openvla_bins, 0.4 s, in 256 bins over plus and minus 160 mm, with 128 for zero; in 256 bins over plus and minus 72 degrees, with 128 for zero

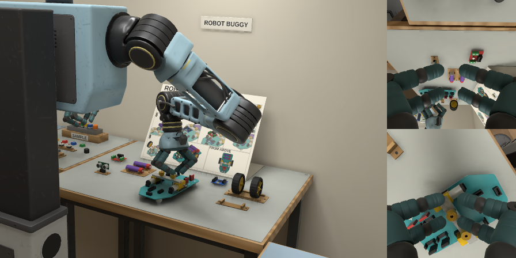R -53 141 1303, 6 100 4, -91 7 -41, 14, tips 19 -15 109, 19 15 109, -19 15 109, -19 -15 109. L -380 -8 1548, 32 94 6, 45 -21 87, 16, tips 19 16 109, 19 -16 109, -19 -16 109, -19 16 109. Base. Camera 534, 4 -97 -25

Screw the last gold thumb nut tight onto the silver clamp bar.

134 125 139 132 44 106 32 128 128 128 128 128 128 128 128 128 128 128 128 128 128 128 128 128 128 38 128 128 128 128 128 128 128 128 128 128 128 128 128 128 128
